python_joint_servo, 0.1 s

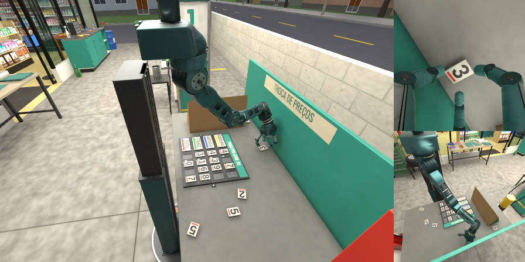R joints -28 35 54 -40 -83 -97, 551 172 45, 0 0 -100, -61 79 0, 58, tips 0 -38 152, 32 19 152, -32 18 152. Torso joints 811. Base. Camera 22 -645 819, 10 79 -60, 99 -14 -2
arm.servo_j([-0.488, 0.606, 0.941, -0.690, -1.440, -1.689])
arm.gripper.move(0.058)
arm.move_thumb(0.000, -0.038, 0.152)
arm.move_index(0.032, 0.019, 0.152)
arm.move_middle(-0.032, 0.018, 0.152)
torso.move(0.811)
base.move(0.000, 0.000, 0.000)

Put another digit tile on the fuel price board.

arm.servo_j([-0.493, 0.603, 0.931, -0.690, -1.423, -1.691])
arm.gripper.move(0.059)
arm.move_thumb(0.000, -0.037, 0.152)
arm.move_middle(-0.032, 0.018, 0.153)
